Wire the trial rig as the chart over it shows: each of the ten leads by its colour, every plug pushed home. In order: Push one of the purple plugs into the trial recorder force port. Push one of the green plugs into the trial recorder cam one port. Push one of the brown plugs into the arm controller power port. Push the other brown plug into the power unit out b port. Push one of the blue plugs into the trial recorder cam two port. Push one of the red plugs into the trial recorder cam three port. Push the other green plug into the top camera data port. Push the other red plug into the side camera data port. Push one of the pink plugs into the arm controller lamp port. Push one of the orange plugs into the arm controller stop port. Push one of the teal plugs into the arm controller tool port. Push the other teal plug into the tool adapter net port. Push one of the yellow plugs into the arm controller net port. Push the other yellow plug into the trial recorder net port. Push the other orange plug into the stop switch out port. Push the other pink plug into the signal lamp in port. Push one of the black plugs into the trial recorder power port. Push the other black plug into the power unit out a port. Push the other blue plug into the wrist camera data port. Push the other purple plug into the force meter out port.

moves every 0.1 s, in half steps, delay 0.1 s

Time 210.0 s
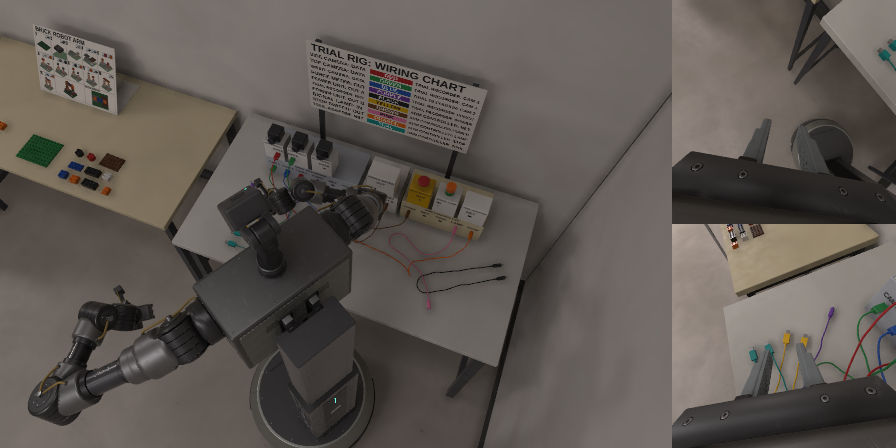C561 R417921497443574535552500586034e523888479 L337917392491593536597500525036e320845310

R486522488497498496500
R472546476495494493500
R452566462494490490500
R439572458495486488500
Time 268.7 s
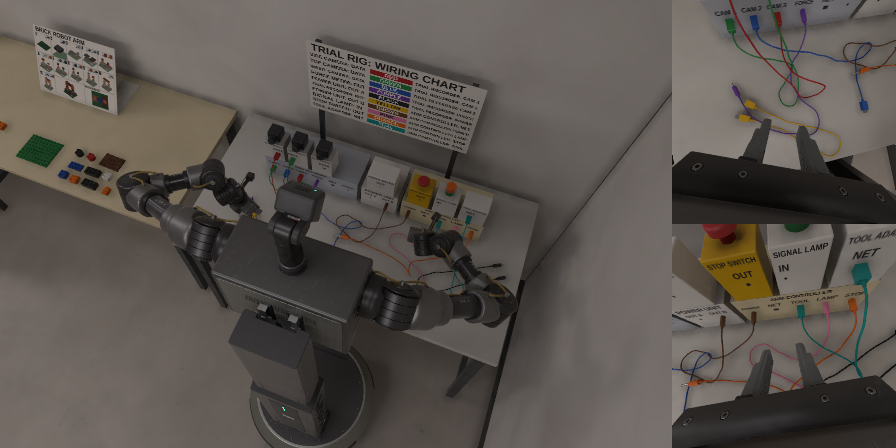C561 R568923471515579560597500476033e607868384 L421917491527593526570500428036e342845465

R411494529508492498500e459534541
R418494528508492498500e463528539
R431496526507494499500e468520533
R451496519504496500500
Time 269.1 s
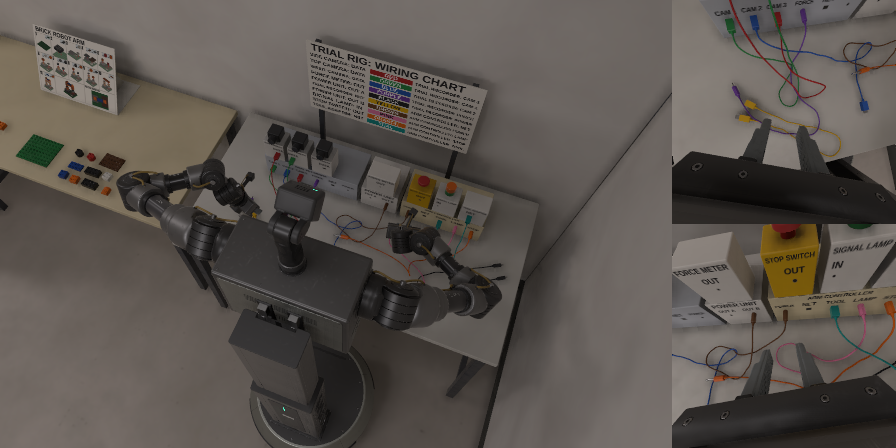C561 R551922477513575565598500481033e599873392 L421917491527593526570500428036e342845465

R477498508503498499500
hold
hold
hold
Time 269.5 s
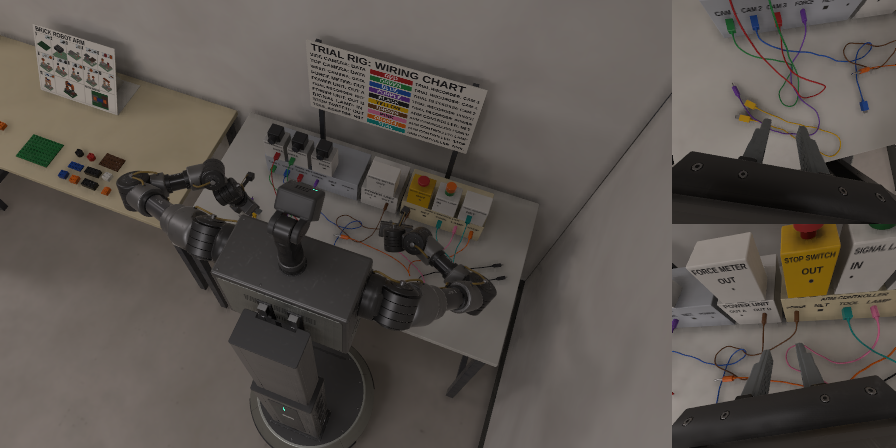C561 R548922478513574566598500481033e597874393 L421917491527593526570500428036e342845465

hold
hold
B500500502
B500500510
B500500522
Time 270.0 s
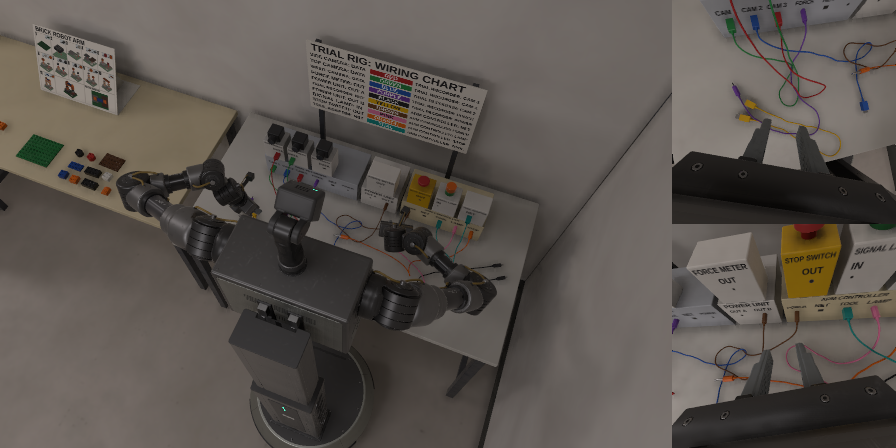C561 R548922479512574566598500482033e597874393 L421917491527593526570500429036e342845465

R497500501 L498500499 B500500534
R495498502 B500500544
B500500553
R497500501 L496500498 B500500560
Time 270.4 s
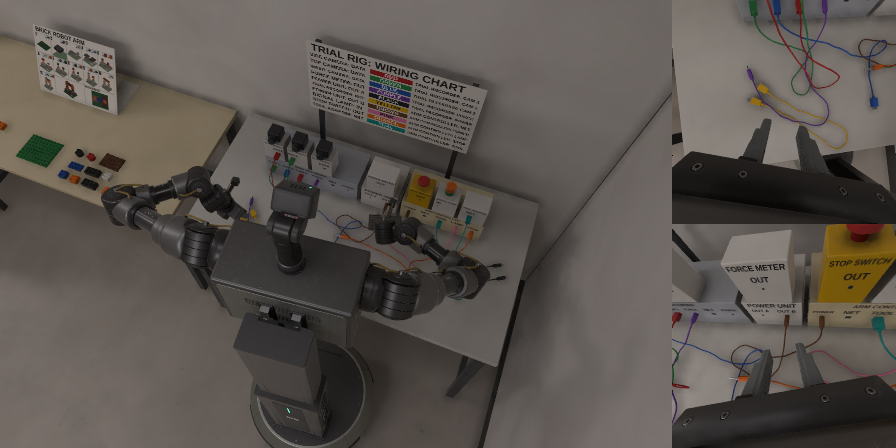C561 R532921489503574567600500495033e592874411 L404917484523593529579500439036e330845447

B500500567
B500500572
B500500575
R498500499 L498500499 B500500578
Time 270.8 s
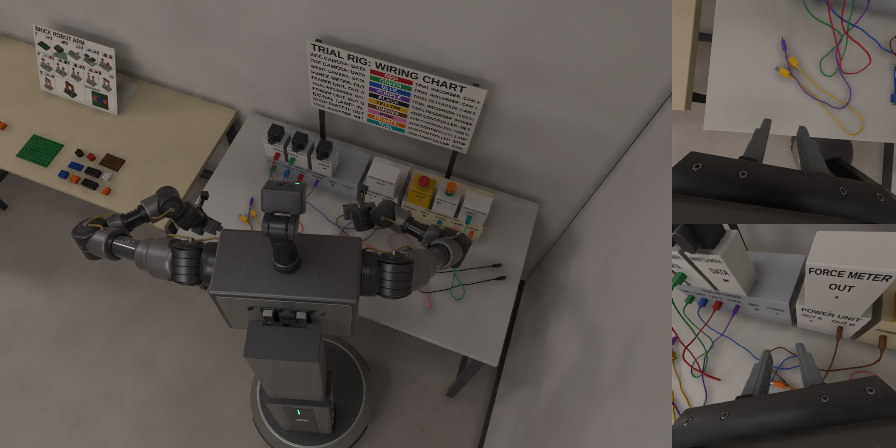C561 R508922499491574566599500514033e584874431 L384917470517593533589500455036e319845424

B500500577
B500500575
B500500570
B500500565
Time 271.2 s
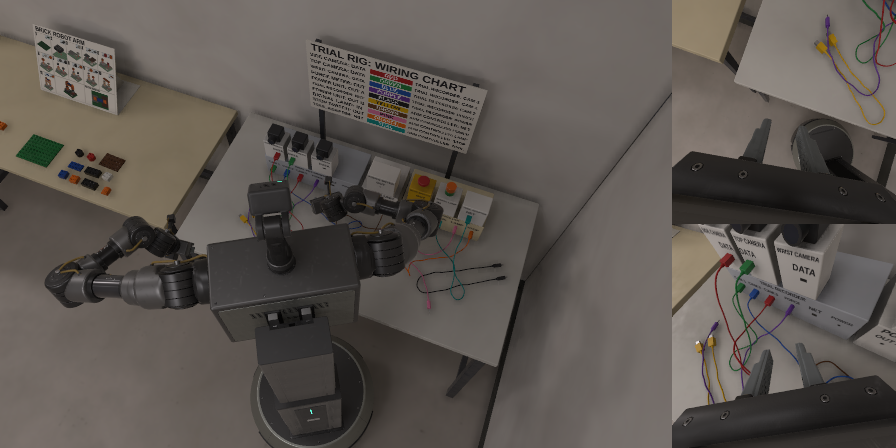C561 R476922506476574562593500537033e566874457 L362917448509593536597500477036e310845388

B500500559
L502500501 B500500550
R502498501 B500500541
B500500530
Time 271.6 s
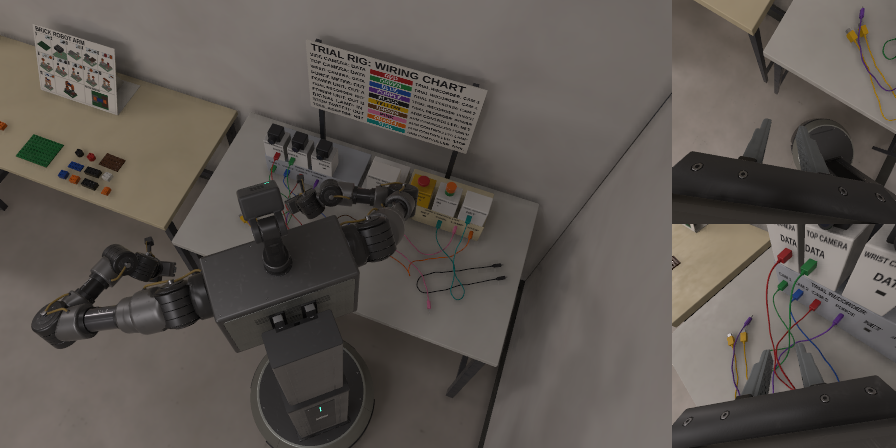C561 R453922505465574557585500552033e548874474 L350917430503593537600500494036e309845359

R504500500 B500500520
L503498504 B500500508
hold
R502500501
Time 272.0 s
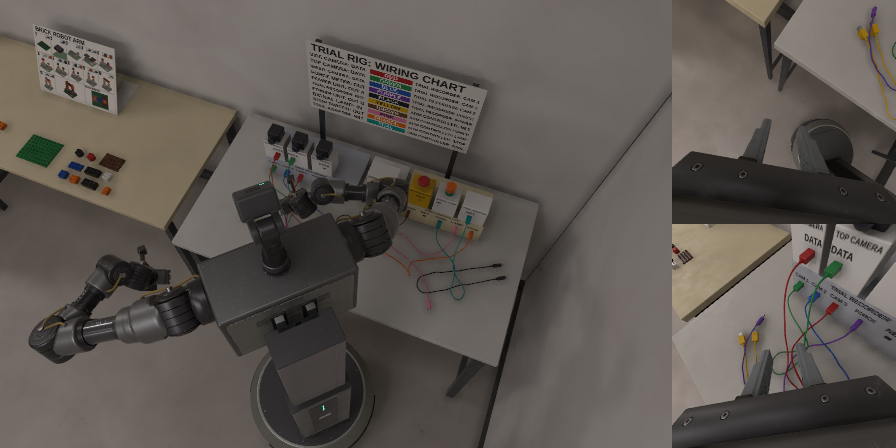C561 R446922505463574555583500556033e541874479 L347917424501593537600500499036e310845350

hold
hold
hold
R475516504496498498500
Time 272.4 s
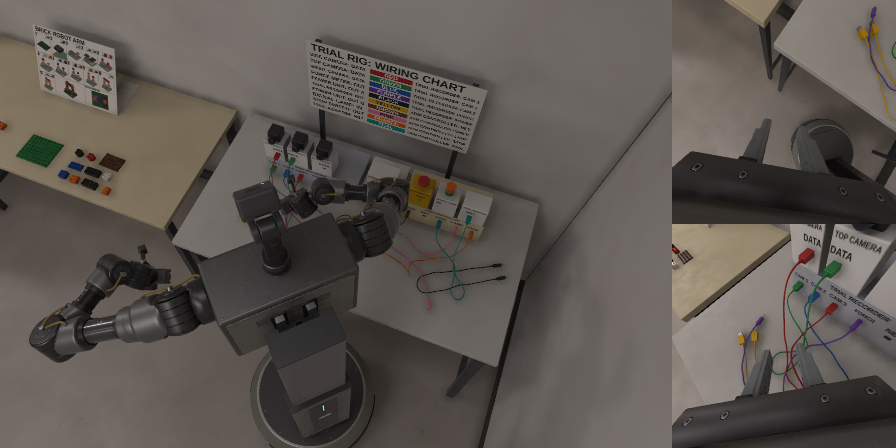C561 R447922505463574555583500556033e542874479 L347917424501593537600500498036e310845350

R448534508495496497500
R420548509491494495500
R407554508492492493500
R399558506490490492500e396506507
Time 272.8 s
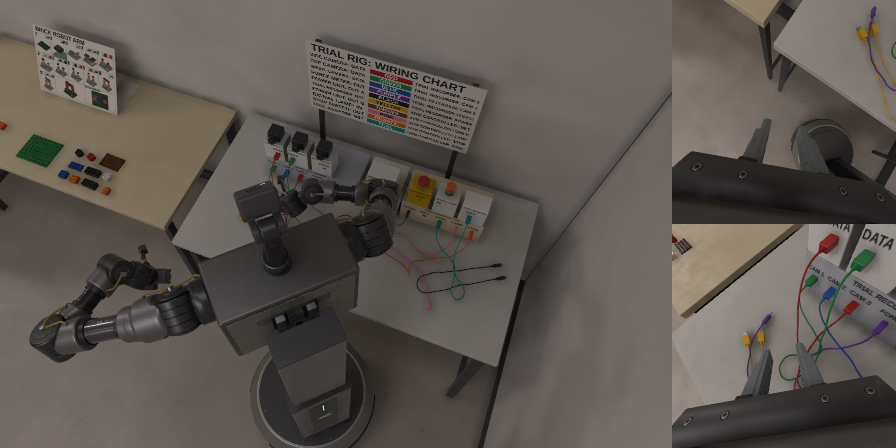C561 R435929507463578551581500559033e532877480 L347916424501593537600500498036e310845350

R400558507490488492500
R400558507490488492500
R407560504492490493500
R419558499492490493500
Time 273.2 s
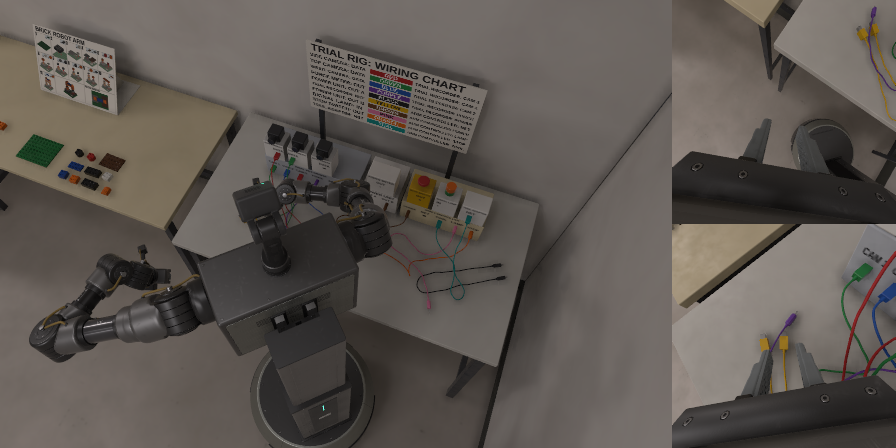C561 R414941508464583543576500565033e510878480 L347917424501593537600500498036e310845350

R435552494492490493500
R455542491494492494500
R472532489496494495500
R488516493
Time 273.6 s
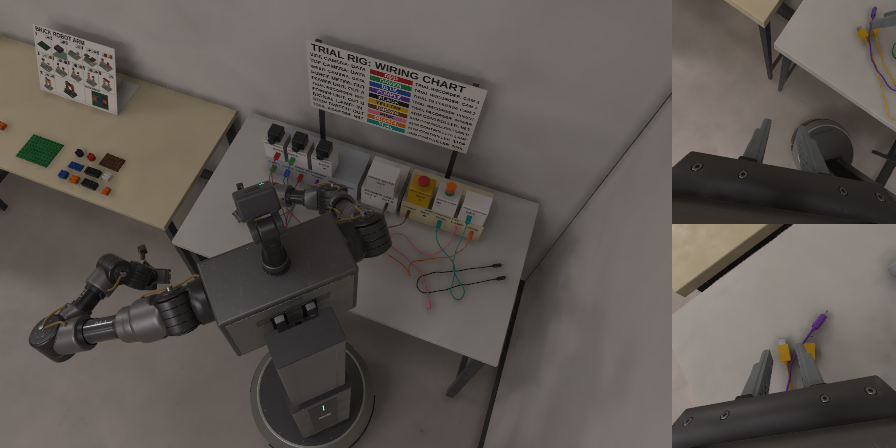C561 R402952507465586537572500569033e492877476 L347917424501593537600500498036e310845350

hold
R502500501
hold
hold
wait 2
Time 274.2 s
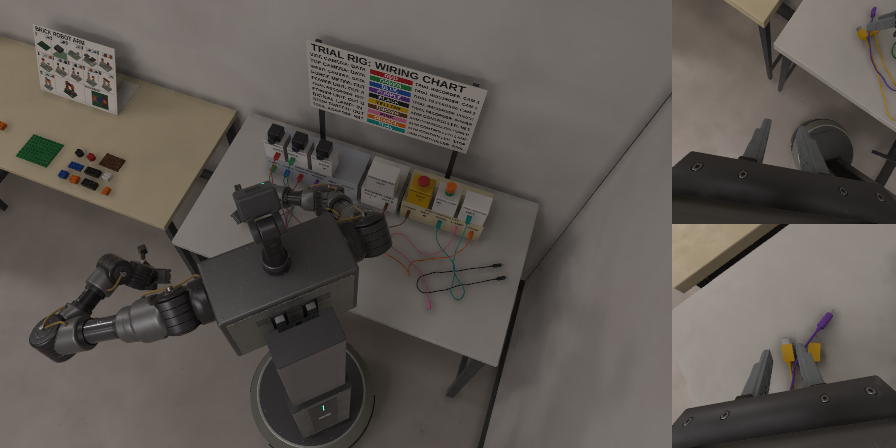C561 R401953507465587536571500570033e489877475 L347917424501593537600500498036e310845350

R502526501500500500491
R501548503e482504488
R499550502e478504486
R497536501
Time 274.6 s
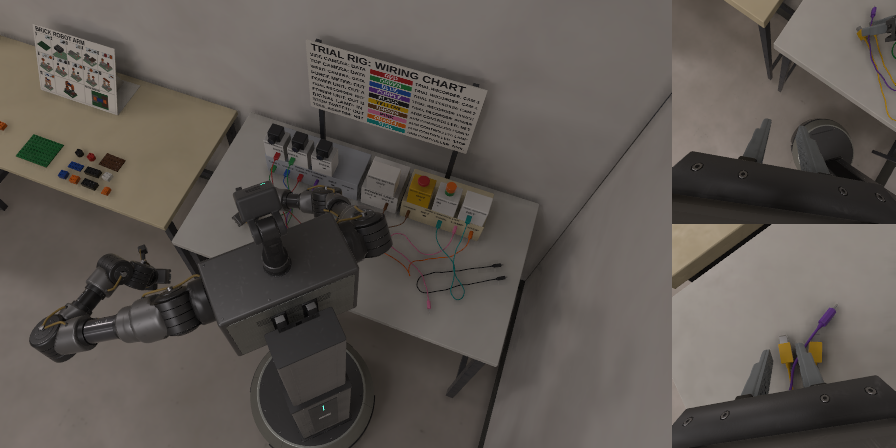C561 R401960507465587536571500570024e486878473 L347917424501593537600500498036e310845350

R500522500
R501512498
hold
hold
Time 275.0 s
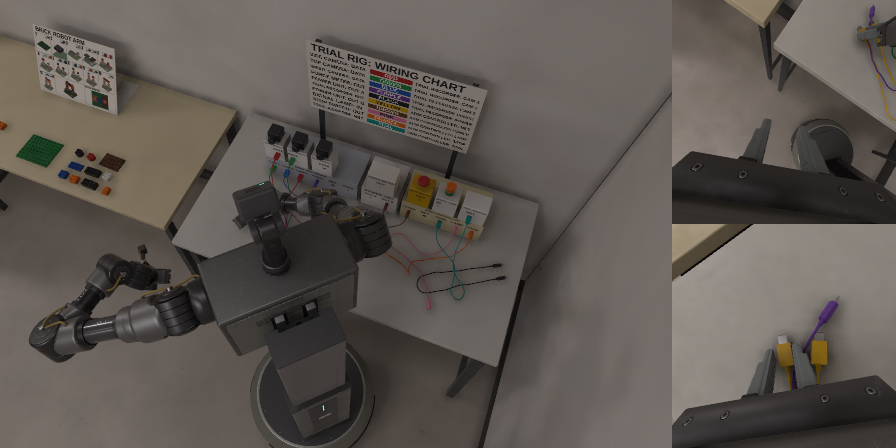C561 R401964507465587536571500570024e484878471 L347917424501593537600500498036e310845350

hold
R500500500500500500476
hold
hold
hold
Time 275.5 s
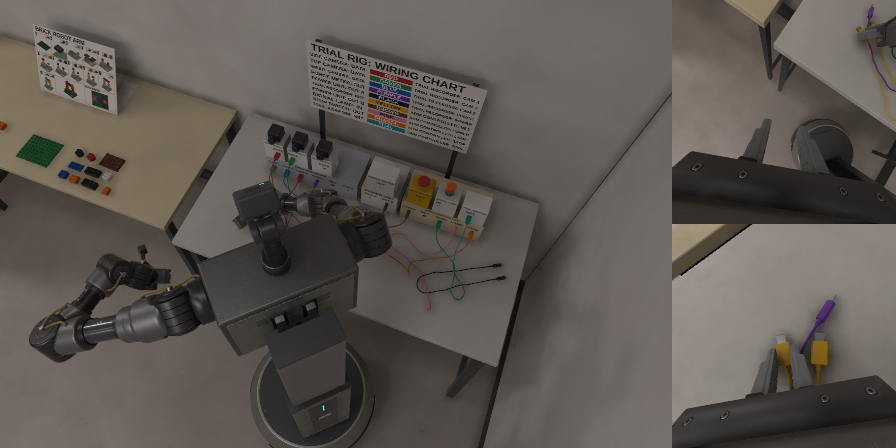C561 R401964507465587536571500570017e484878471 L347917424501593537600500498036e310845350

R500488500
R500468500
R501438498503498504500
R500410496505496507500
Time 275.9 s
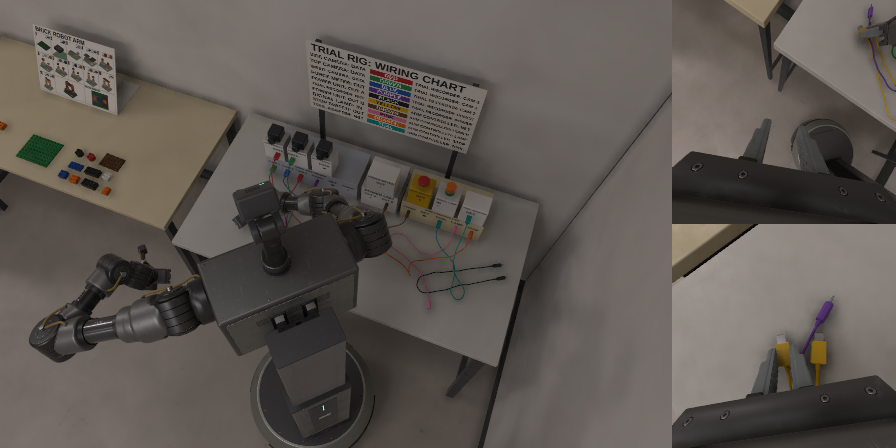C561 R401959507465587536571500570017e488878474 L347917424501593537600500498036e310845350

R500416496506494506500e538484530
R499450497
hold
R498500499
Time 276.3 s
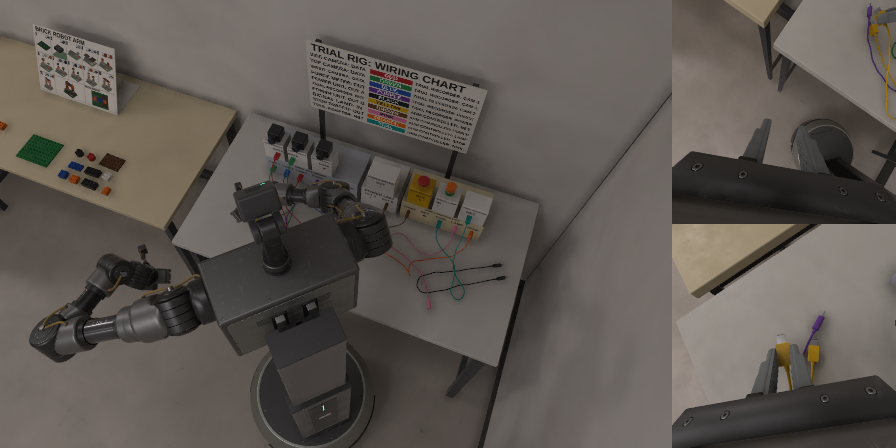C561 R401946506461584538569500572017e493876478 L347916424501593537600500498036e310845350

hold
R499492497501500503500
R500458479508494511500
R500420459515486518500
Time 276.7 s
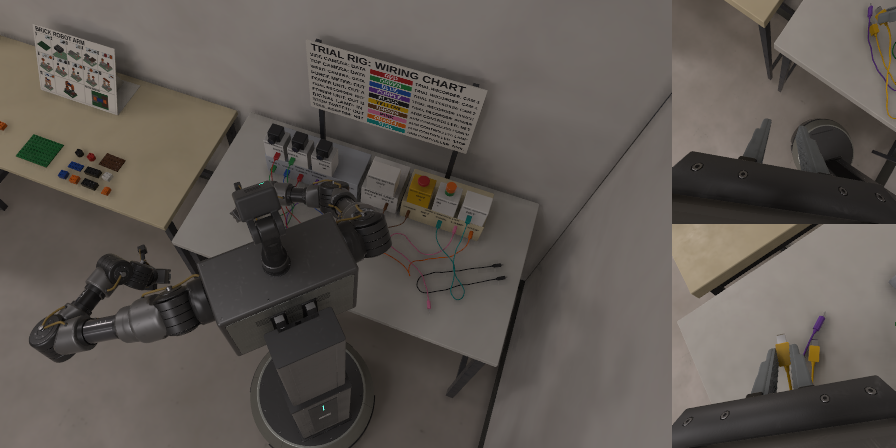C561 R400946506461584538569500572017e493876478 L347917424501593537600500498036e310845350

R501402444520480522500e565490527
R501402435521478525500e562482529
R506408426520478527500e562478529
R518420425517480527500
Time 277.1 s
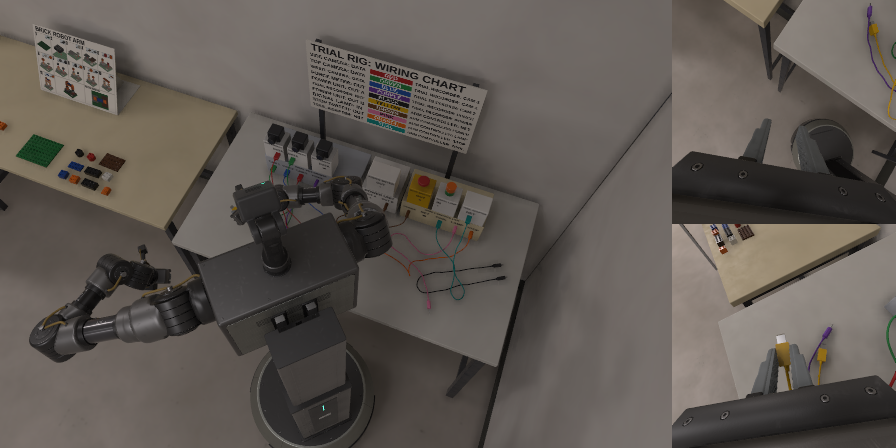C561 R400925494443570542559499581017e508873484 L347917424501593537600500498036e310845350

R550444434513486523500
R582470447509492516500
R604488456
R602498467e582506488
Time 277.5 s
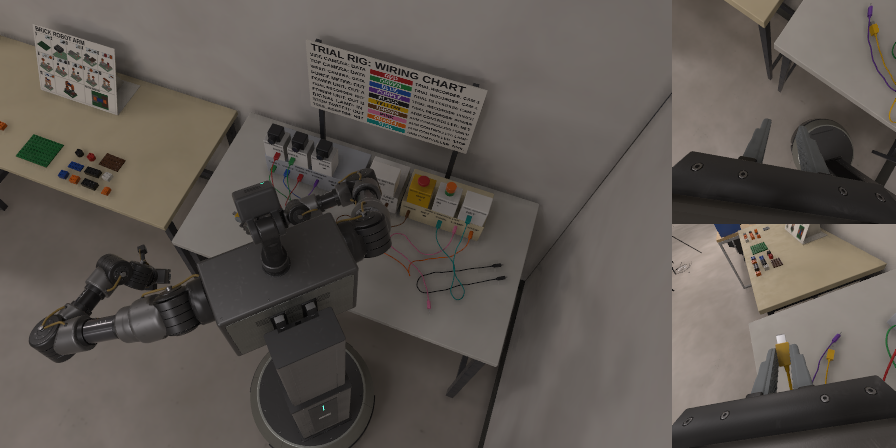C561 R412915481430558541551500586017e524872485 L347917424501593537600500498036e310845350

R568502480502500501500e554506489
R526502494e520504493
Re502502496
hold
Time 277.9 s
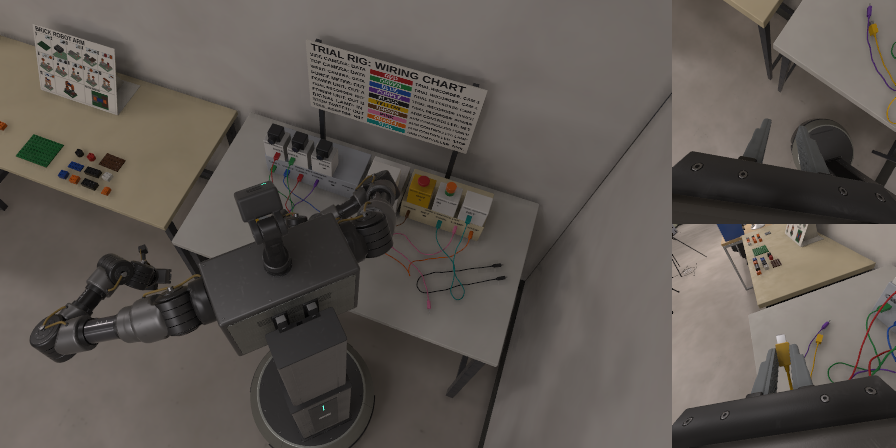C561 R424915477430557542551500586017e531872484 L347916424501593537600500498036e310845350

hold
hold
hold
R503500499
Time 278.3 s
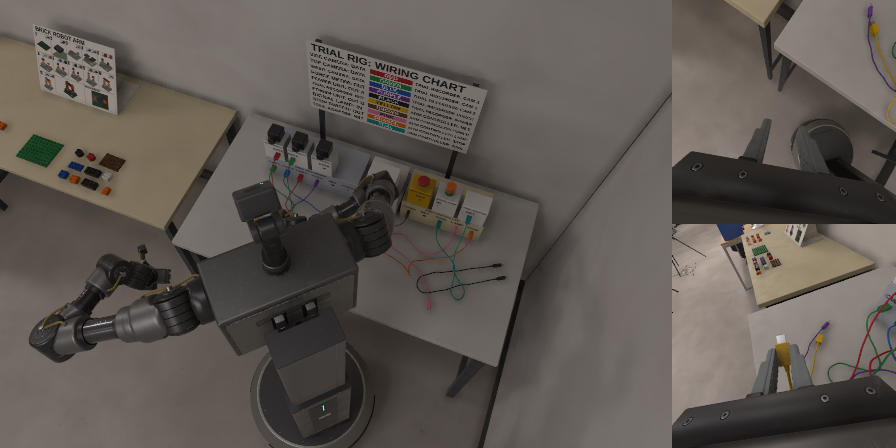C561 R423916477430557542551500586017e531872484 L347917424501593537600500498036e310845350

hold
hold
hold
hold
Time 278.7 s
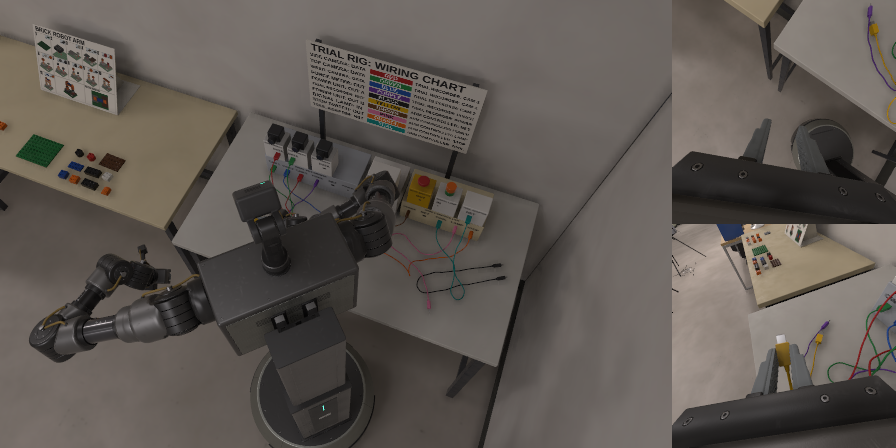C561 R423916477430557542551500586017e531872483 L347917424501593537600500498036e310845350

R544500485
R588502473501502503500
R614504467
R617502468e604516443
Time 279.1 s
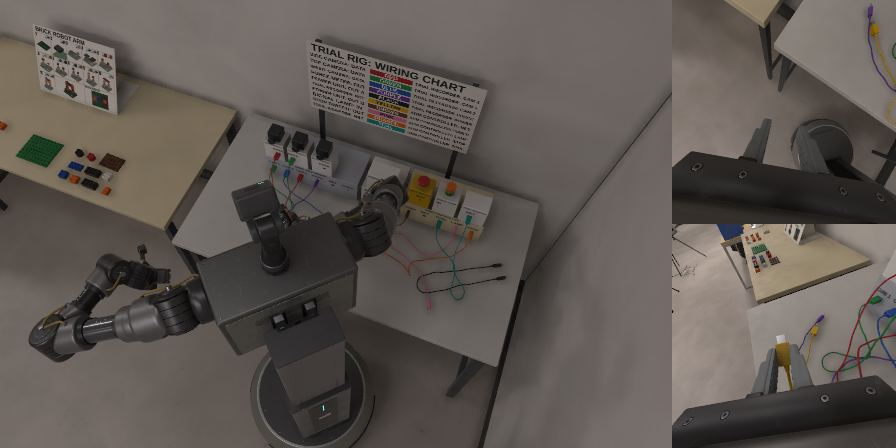C561 R434916473429557542551501586017e539874480 L347917425501593537600500498036e310845350

R615502469e603502445
R613506468502502501500e603490445
R613506468e603476445
R613506468502504501500e600466450
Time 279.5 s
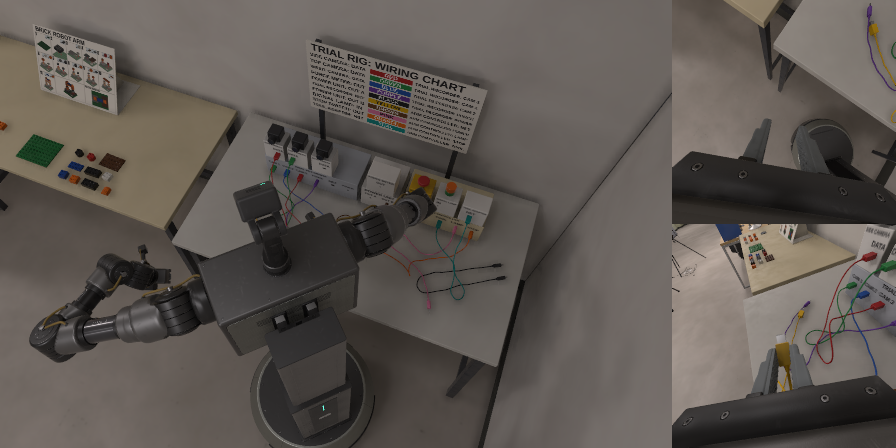C561 R461917466430556543552500585017e565874466 L347917425501593537600500498036e310845350

R615506469
R612506470501502503500
R612506470501502503500
R611506472500504500500
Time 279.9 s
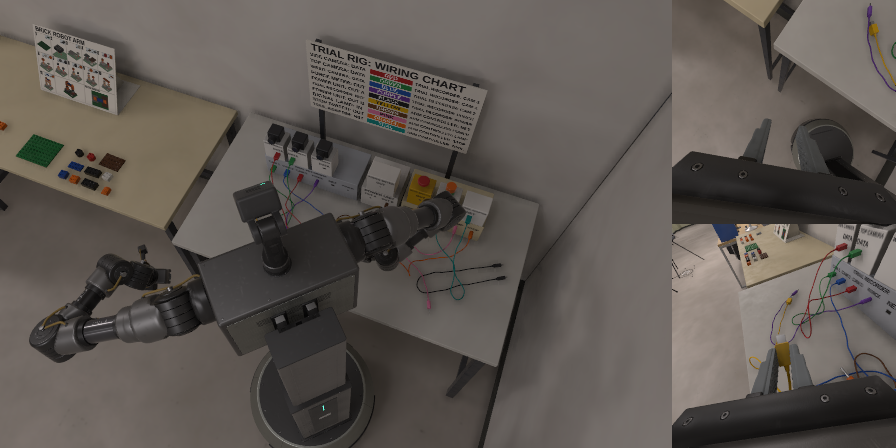C561 R481918460430555545554500584017e580865459 L347916424501593537600500498036e310845350

R613508473500504500500
R612510474500504500500
R615514474500506500500
R614518475497508496500e533448481
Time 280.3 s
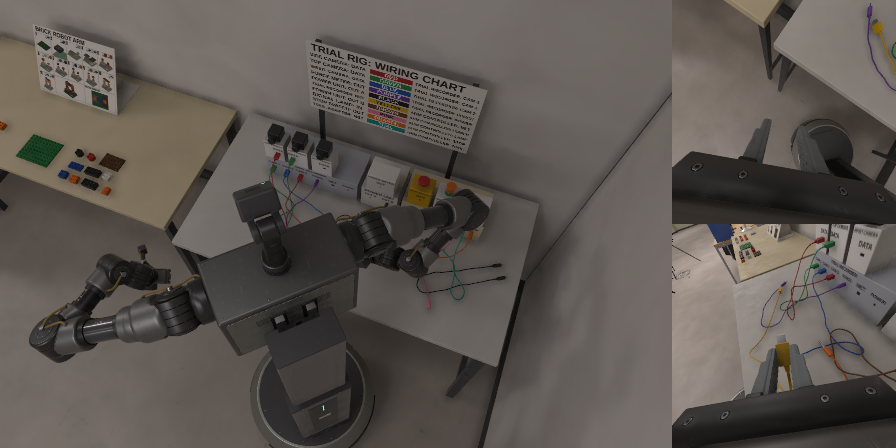C561 R507920454431556547557500582017e596848450 L347917424501593537600500498036e310845350

R609526480494514490500e524462486
R606534485488522484500e515476490
R595540488484526480500e510486490
R583540493482528479500e508490489
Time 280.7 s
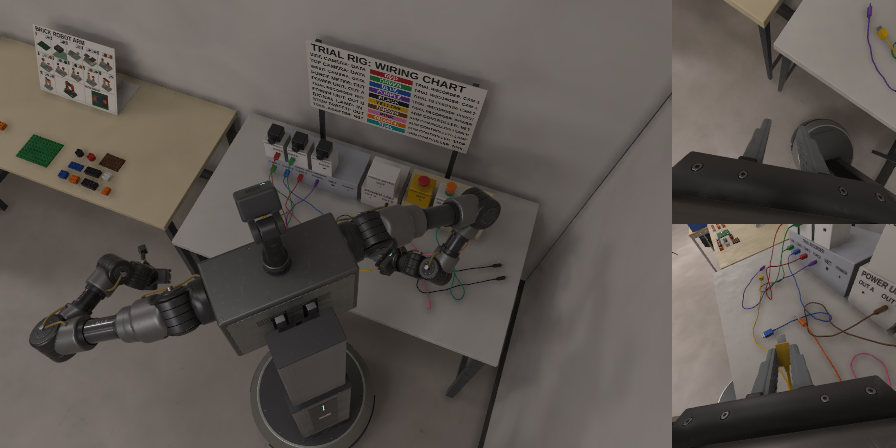C561 R529926450443565550567501574017e600842448 L347917424501593537600500498036e310845350

R575538496479530480500e509488487
R570534497478532481500
R562530500480532482500
R557528504481532485500
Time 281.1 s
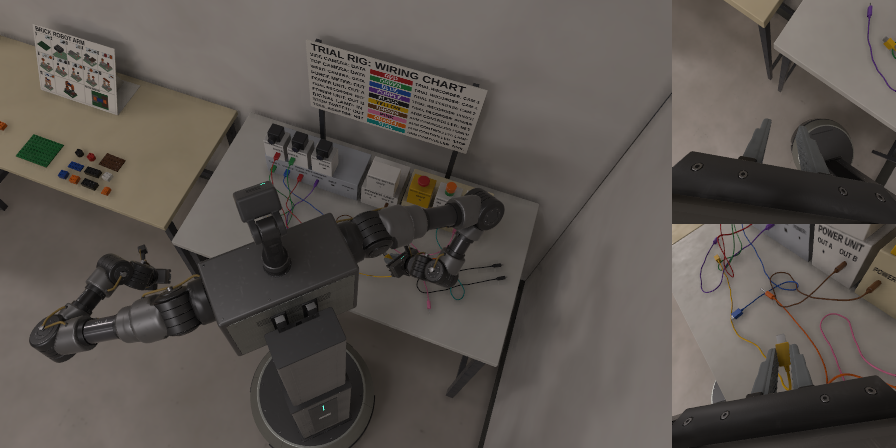C561 R542933449461577551580501560017e601840446 L347917424501593537600500498036e310845350

R551522512485534490500
R544514519488538493500
R538504527491538495500
R535498533495540497500
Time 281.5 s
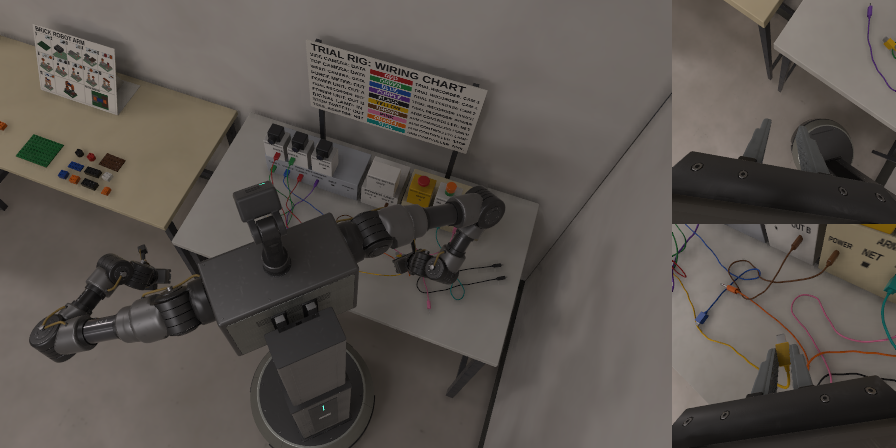C561 R553937453481585550594500535017e602837447 L347917424501593537600500498036e310845350

R532496538496540498500
R531496544498540499500
R532496549498540499500
R533496552498538499500
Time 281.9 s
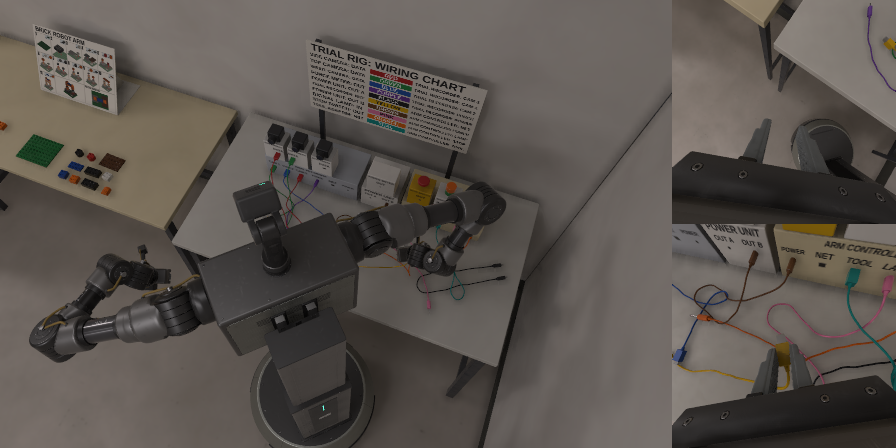C561 R559936460494585552599500511017e602835448 L347917424501593537600500498036e310845350

R535496558498538499500
R534498564497538501500
R534510571497538501500
R537528577497534501500
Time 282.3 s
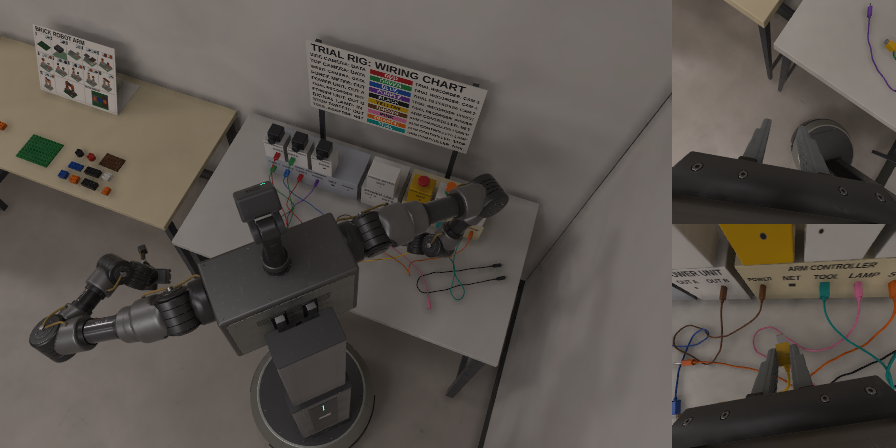C561 R566936473508586550599500483017e602828450 L347917424501593537600500498036e310845350

R536556576498526499500
R530574566497520501500
R523560554497514501500
R519534545498510499500
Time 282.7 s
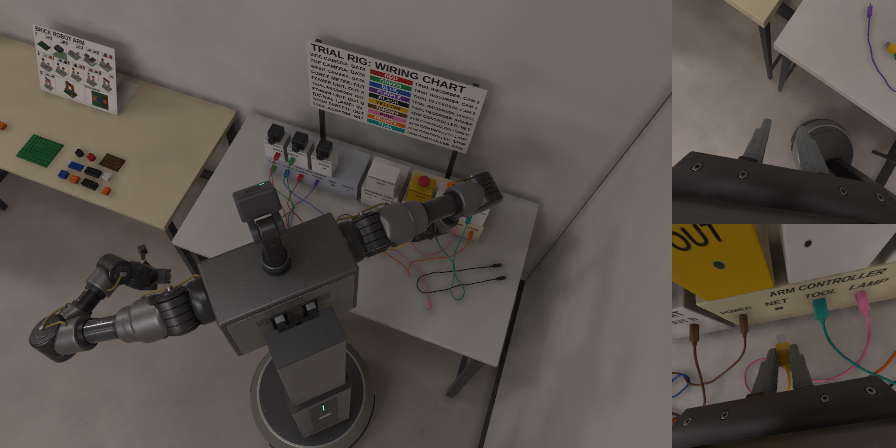C561 R573948488517586548594500466017e600831454 L347917424501593537600500498036e310845350

R513512534
R509504521
R503500511
hold
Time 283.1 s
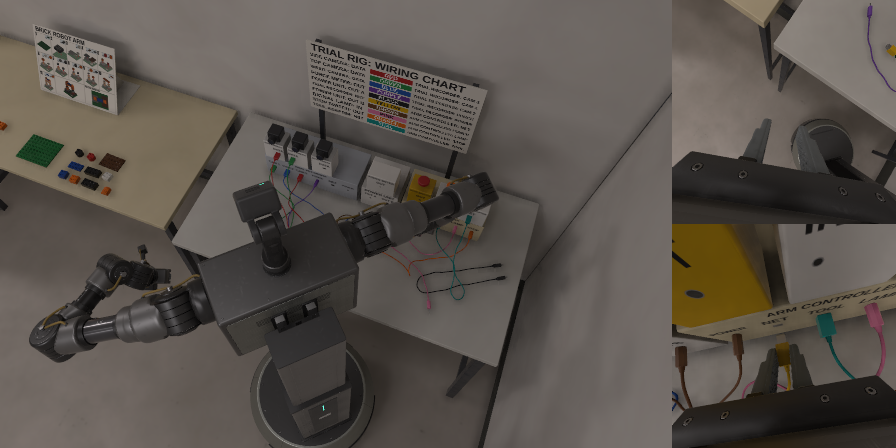C561 R575950494519587547593500463017e598834456 L347917424501593537600500498036e310845350

hold
R500500500
hold
hold
hold
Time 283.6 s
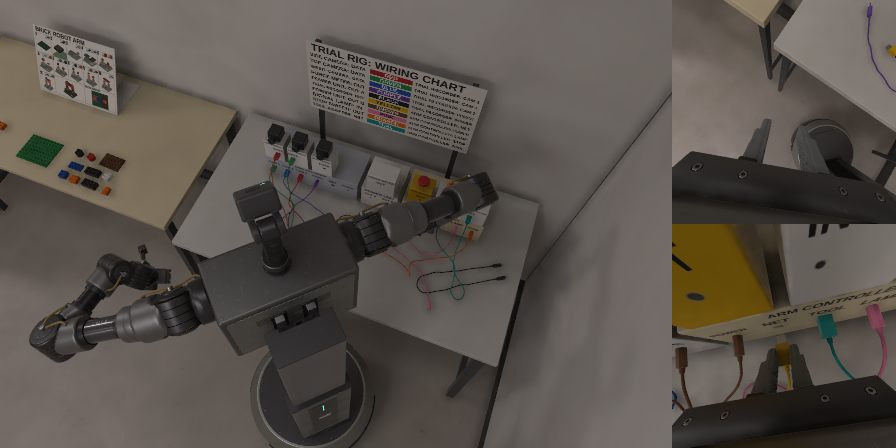C561 R575950494518587547593500464017e598834457 L347917424501593537600500498036e310845350

hold
hold
R499500502
hold
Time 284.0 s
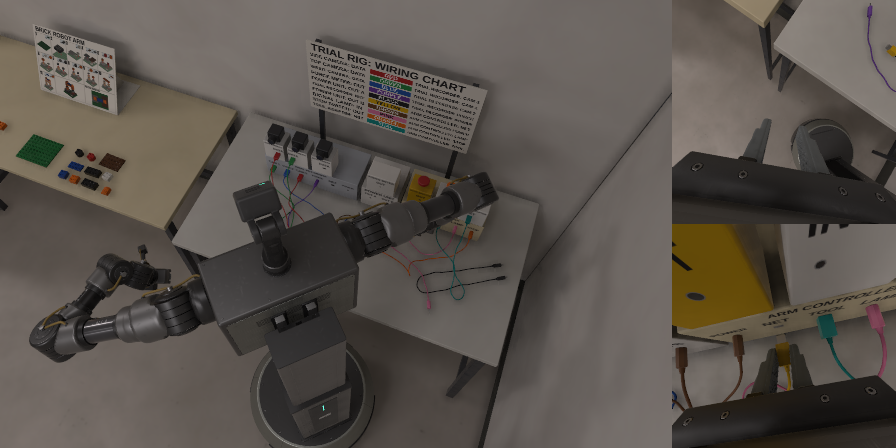C561 R575951494518587547593500464017e598834457 L347917424501593537600500498036e310845350

hold
hold
hold
hold
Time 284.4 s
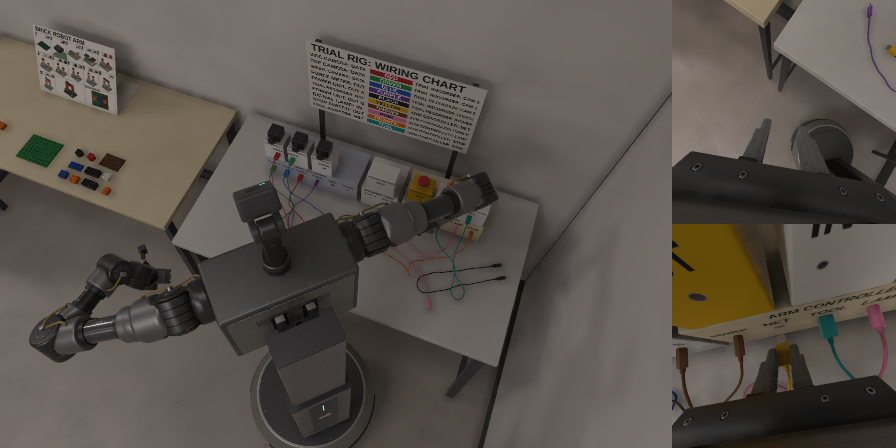C561 R575951495518587547593500464017e598834457 L347917424501593537600500498036e310845350

R503498506
R507498513
R507498515
R506500515
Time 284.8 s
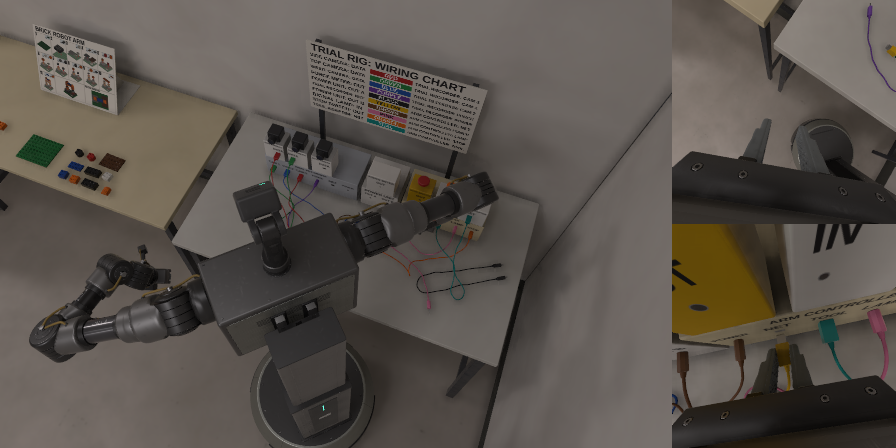C561 R576950496518587547593500464017e598833457 L347917424501593537600500498036e310845350

R506500515
R506500515
R507500517
R507500520
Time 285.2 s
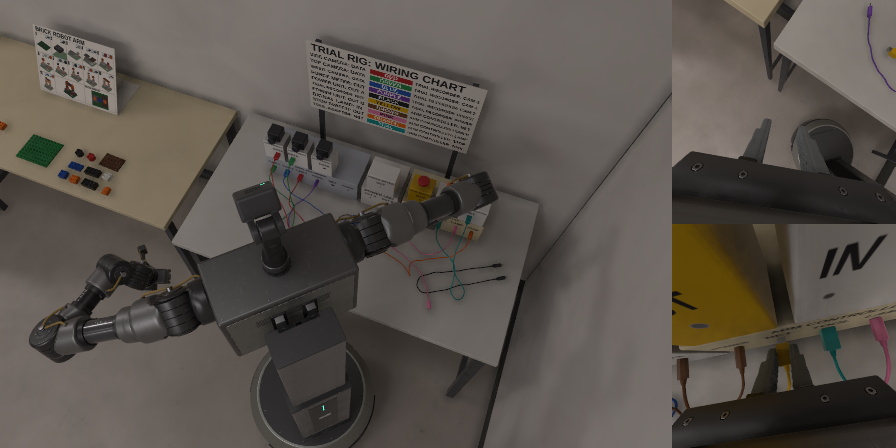C561 R577950499518587546593500464017e598833457 L347917424501593537600500498036e310845350

R506500522
R509500525
R507500524
hold
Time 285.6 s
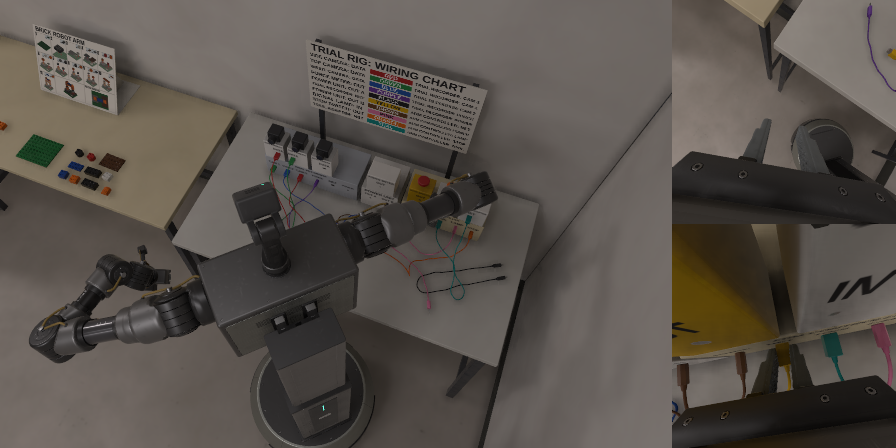C561 R577950500518587545593500464017e598833457 L347917424501593537600500498036e310845350

L501500503
L501500503
hold
R502500513
R499500502
R496500498
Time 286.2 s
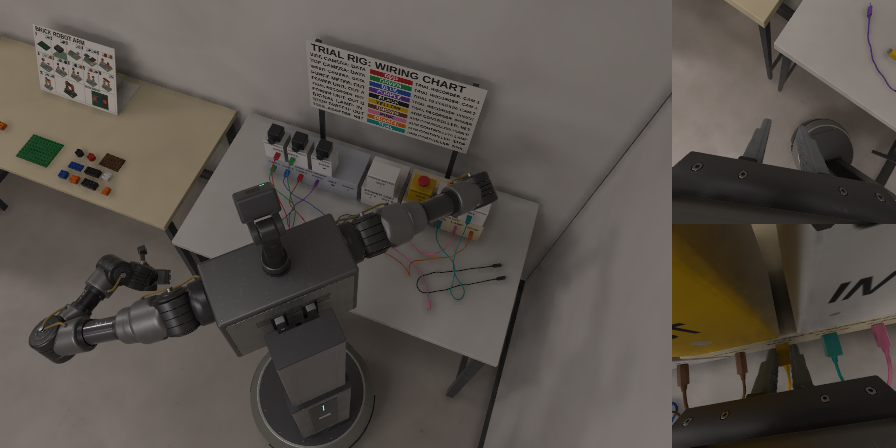C561 R577950500518587546593499463017e598833457 L347917424501593537600500498036e310845350

R497500496
hold
hold
L500500500
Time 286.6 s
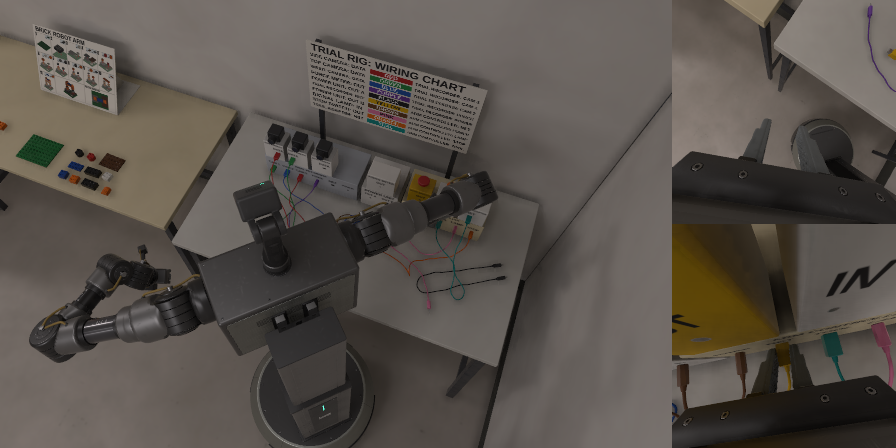C561 R577950500519586547593500463017e598833457 L347917424501593537600500498036e310845350

R497500496499500502515
R497500496499500502513
hold
hold
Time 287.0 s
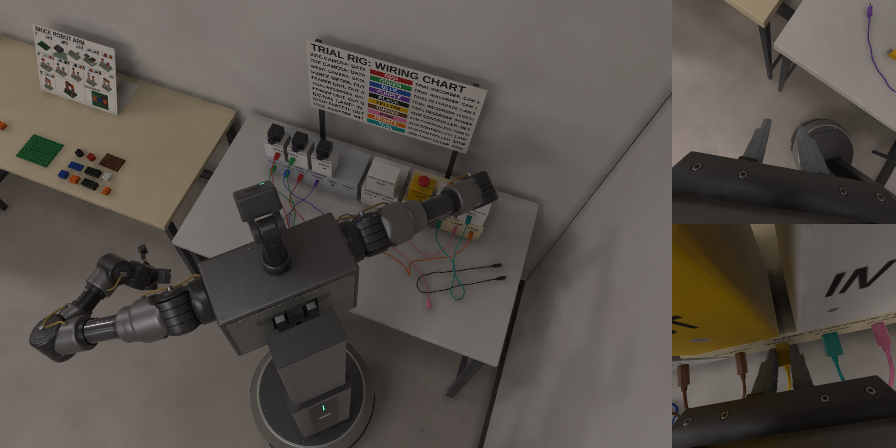C561 R577950500518587547593500463024e598833457 L347917424501593537600500498036e310845350

hold
hold
R499496497
R493480485500498500500
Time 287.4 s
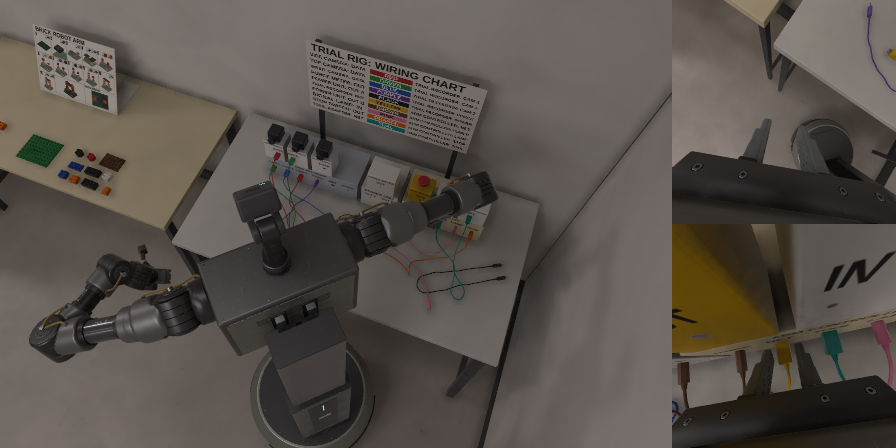C561 R577950499518587546593500463030e598833457 L347917424501593537600500498036e310845350

R481462469500496500500
R461448458500484500500
R443442455500474500500
R422442455500468500500
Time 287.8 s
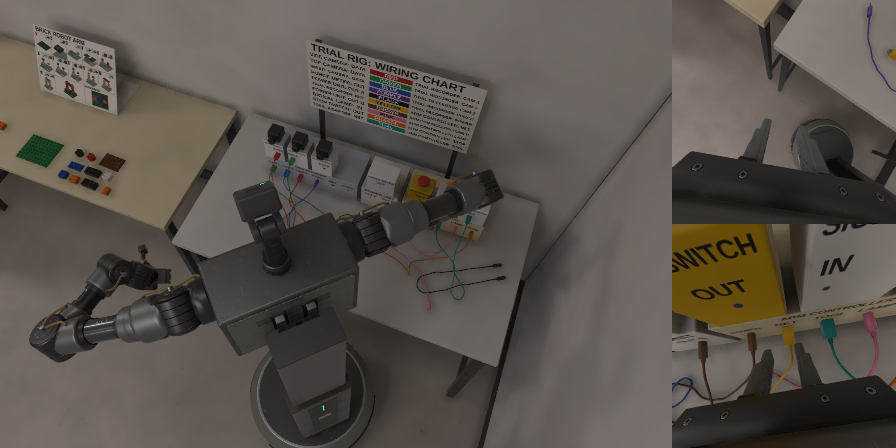C561 R571942493515587547595500470030e600828455 L347917424501593537600500498036e310845350

R403446461500466500500
R390460467500466500500
R385474473502468501500
R379484484502468501500e476548528
